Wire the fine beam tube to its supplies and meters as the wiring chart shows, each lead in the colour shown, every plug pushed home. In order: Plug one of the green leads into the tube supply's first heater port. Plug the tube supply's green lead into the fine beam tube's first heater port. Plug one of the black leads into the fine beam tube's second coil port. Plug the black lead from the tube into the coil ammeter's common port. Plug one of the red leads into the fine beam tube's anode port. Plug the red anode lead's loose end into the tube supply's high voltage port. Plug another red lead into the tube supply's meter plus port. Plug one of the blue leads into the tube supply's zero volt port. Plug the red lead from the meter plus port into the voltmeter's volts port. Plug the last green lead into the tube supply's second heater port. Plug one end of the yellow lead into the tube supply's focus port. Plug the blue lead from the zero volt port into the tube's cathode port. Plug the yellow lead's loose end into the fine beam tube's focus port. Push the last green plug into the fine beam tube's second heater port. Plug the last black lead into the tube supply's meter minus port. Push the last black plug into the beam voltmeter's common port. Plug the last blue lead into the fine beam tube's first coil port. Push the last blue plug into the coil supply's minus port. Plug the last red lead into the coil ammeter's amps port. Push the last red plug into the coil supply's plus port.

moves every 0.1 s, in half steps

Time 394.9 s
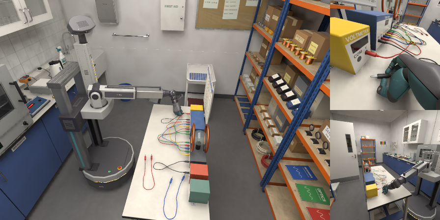C536 R543793626547588498490503401000t519533602i519562602m507534583r491530575l483531567e496745650

Rt500510497i501492498m500498496r500499496l502499496
Rt500510497i501492498m500498496r500499496l501500496
Rt500510497m500499496r500499496l501499496
Rt500510496i501492497m500499496r500499496l501500496
Rm500499496r500499496l501500496
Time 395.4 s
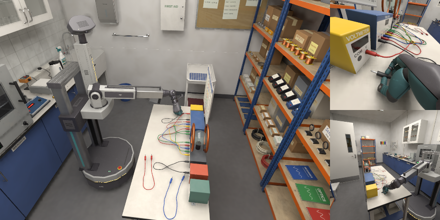C536 R543793626547588499490504401000t520536603i519559602m507532578r492528570l483530561e495745650

R503510498t499510496i501491497m500499496r500499496
R503506498t499511495m500499496r500500496l500500498
hold
R503506498t500512494i502491495m500500497r500500497l500500499
hold
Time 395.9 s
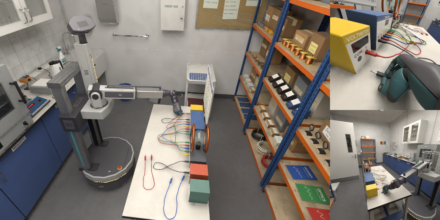C536 R543792626547588499490504401000t519537603i519559603m507531573r492528566l483531557e495745650

hold
R501496497i502491495m500501498r500501498
R501484497
R502470496498500501500t500509495i501492497m500501498r500501498
R504464495496500500500t500506497i499495498
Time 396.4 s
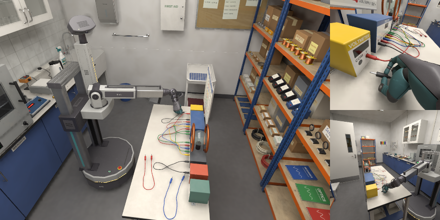C536 R543789626547588498490503401000t518537604i521559603m507532570r492529565l483531557e495742650

R504466495496500500500t500505498i498496499
R501474494496500500500i499496498
R500486496t500505497m500500501
R502496499l501500501
hold
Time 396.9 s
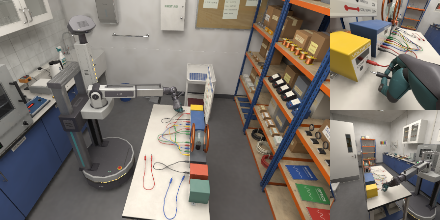C536 R544783625546588495490500401000t518537604i519559604m507533570r492529564l483531557e496738651

hold
hold
R508500497499504503500
R515500497500506504500
R519500497500506504500
R519498497502508506500
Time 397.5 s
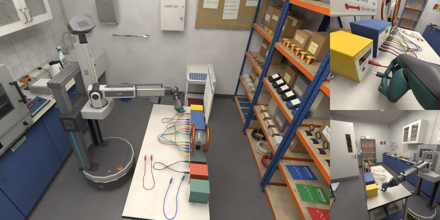C536 R546784625544590494487500401000t518536604i519559604m507533571r492529564l483531557e501738651

R521498499502508506500
R521500499500506504500
R517500496500506504500
R515500497
R512500497t499505498m500500501
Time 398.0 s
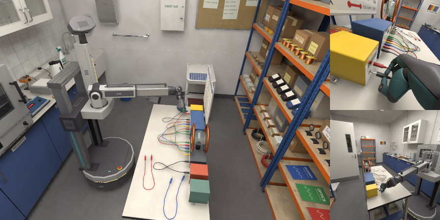C536 R551783625540591492481500402000t518536604i519559604m507533571r492529564l483531557e509737652

R508500497
R506500498
hold
Ri501495497
Rt502506497i501494497m500500499
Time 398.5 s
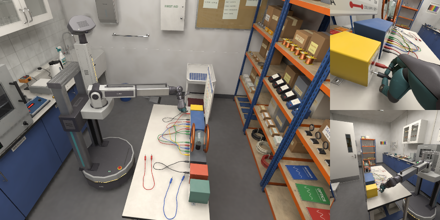C536 R552783625540591492481500402000t516537604i519559604m507532571r492529564l483531557e510737652

Rt502507496i501493496
Rt502508496
R499500498t502509495i502491495
R487500499t502510495
R478500500t502508495i502493496m500500499
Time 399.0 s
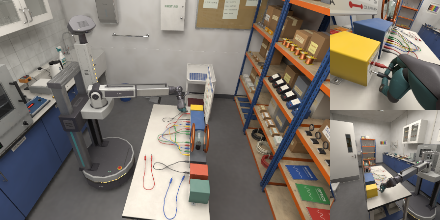C536 R551783625540591492481500402000t516537604i519558603m507532570r492529564l483531557e509737652

R484500501t501505497i500496498l500501500
Rt501504497i500497498
Rm500500501l500500501
hold
hold
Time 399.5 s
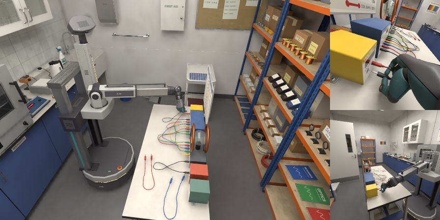C536 R549783625540591492481500402000t517537604i519559603m507532570r492529564l483531557e507737652

R506498498502504511500
R512498500502506518500
R513498499501506516500t501505497l501500501
R512498497500504512500t501504498
R512500497
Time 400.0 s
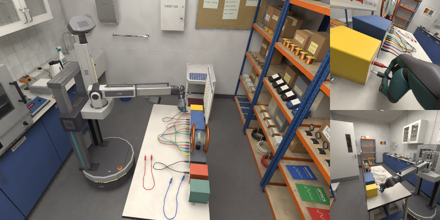C536 R551783625529595491477498403000t517537604i519559603m507532571r492529564l483531557e515735653

R509500496m500500501
hold
Rt502505497i501495498
R503500498t502506497m500500499
Rt502507496i501493497l501500500
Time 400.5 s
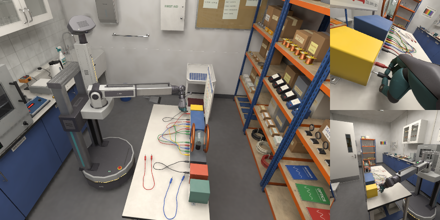C536 R552783625528595491477498403000t516537604i519559603m507532571r492529564l483531557e517735653

Rt502508496i501493496
Rt502509495i501492495
Rt502510494
R494500499i502492495
R487500499500496496500
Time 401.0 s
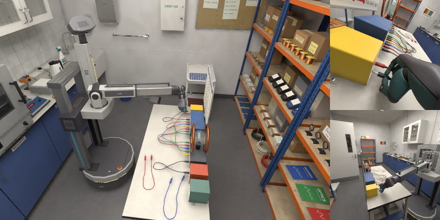C536 R552783625529595491477498403000t516537604i519558603m507532570r492529564l483531557e516735653

R482502498499490487500t502509496i501493497
R482504498500488481500t501506497i500496499m500500499
R486504497501490483500t501505497i500497499
R491502497500492488500t501505497m500500501
Rl500500501
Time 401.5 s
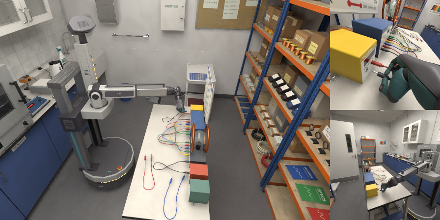C536 R548784625541591494486500401000t517537604i519559604m507532570r492529564l483531557e504737651

R499500498501498497500
hold
hold
hold
R509498499
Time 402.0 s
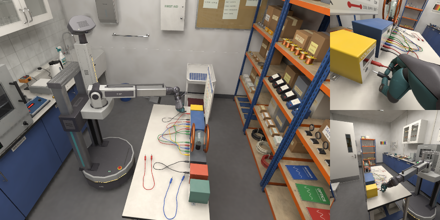C536 R548784625543590495487500401000t517537604i519559604m507532571r492529564l483531557e503737651

R517498501
R520498501
R517498501
R515498497
R512498497
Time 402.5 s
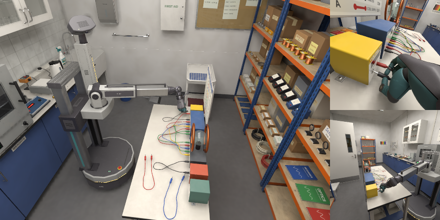C536 R553784625542590494486500401000t517538604i519558604m507532571r492529564l483531557e508737651

hold
Rt501504498l501500501
hold
hold
R487502499500498500500m500500501
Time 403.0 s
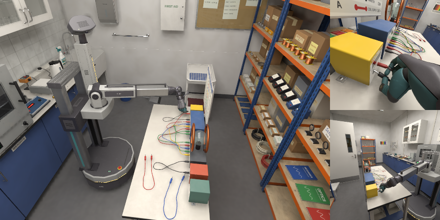C536 R553783625543590495487500401000t517538604i519558603m507532571r492529564l483531557e508737651

R473506499501496497500r499501500l501500502
R464510500502490496500t501503499m500500502r499501501l501500503
R465514497504486495500t500502500i500498500
R472520497502488496500t500497502i500500501m499504515r499502513l499502513
R482524498502490496500t500501502i500497501
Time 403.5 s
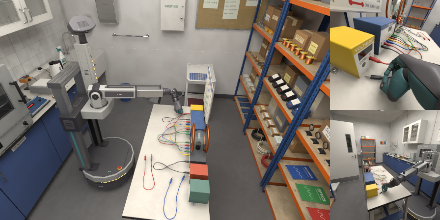C536 R545787625546589500495502400000t518541603i520555602m507533575r492530569l483531561e496740649

R486522497503492498500t500502501i500498500
R489516498502494499500
R494508499t500499500
Rt501500499i501497498m500500498r500499497l501500499
Rm500499497l501499497
Rt500499499i500499499
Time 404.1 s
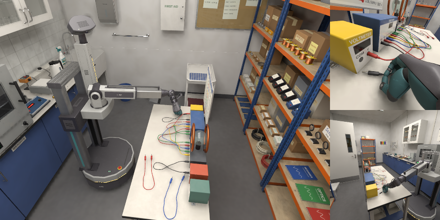C536 R543790626547588503500503400000t518541604i520553603m506536585r491531577l482532569e492743647

Rt499494500i498507501m500499500r500500499l501500500
Rt499490499i498513502m500501502r500501501l500501502
Rt500489501i498513503m500501503r500501502
Rl500501502
Rt500496501
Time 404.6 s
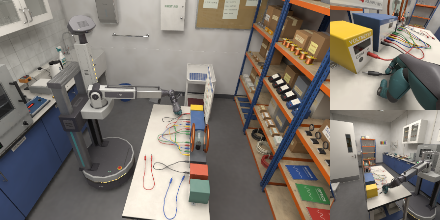C536 R543790626547588503500503400005t517531604i518565605m506536586r491532578l482532569e492743647

hold
Ri500501500
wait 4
R501496497
R501494497
R500494500
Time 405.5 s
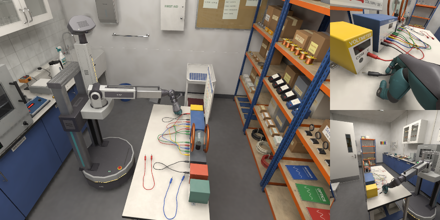C536 R543790625547588503500503400009t517528604i518567605m506536587r491532578l482533570e492743647

R500494500
hold
R501498497
hold
hold
R509504492500486500500t500501500i500499500
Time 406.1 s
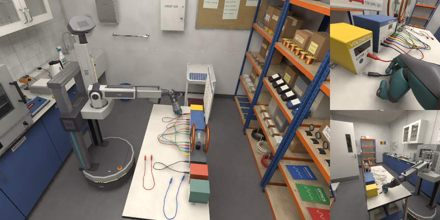C536 R543789626547588503500503400009t517528604i518567605m506536587r491532578l482533570e492742647

R517508486500472500500t500502499i500498499m500500499r500499499
R520508487500472500500t501505498i501495498m500499497r500499496l501499498
R524508494500480500500t500501499i500498499m500501500r500500499l500500501
R529508500500488500500t501504499i501495498m500500499r500500498l501500499
R528510506t500498501i500500501m500501502r500500501l500501502
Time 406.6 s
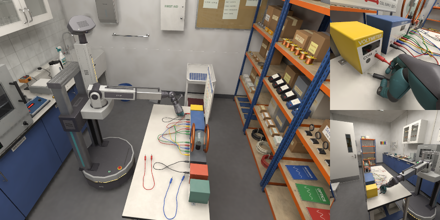C536 R548791624545588512519503402004t518531603i518565604m506536585r491531577l482532569e493744641

R518514505t500502500i501496499m500499499r500499499l501500500
R508518502t500498501i500501501m500500501r500500501l500500502
R503516501t500499501
Rt499500501i499501502
Rt499503501i500497501
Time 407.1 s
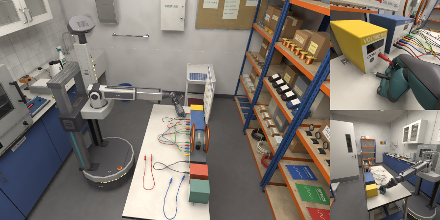C536 R550792624546588512520503402002t518532603i519562603m506536586r491531578l482532570e495745642

hold
Rt499504501
Rt499504501i500497501
Rt499499501i500499501
Rt499503499i500497499m500500499r500500498l501500499
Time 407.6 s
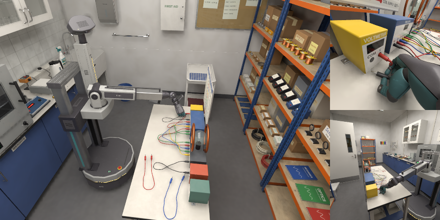C536 R550792625545588512520503402000t519535603i519559603m506536586r491531578l482532571e495745642

Rt499507497i501493497m500498496r500499496l501499497
Rt500511495i502490495l502499496
Rt500511495m500498496r500499496
Rm500498496r500499496l502500496
Rm500499496r500499496l501499496
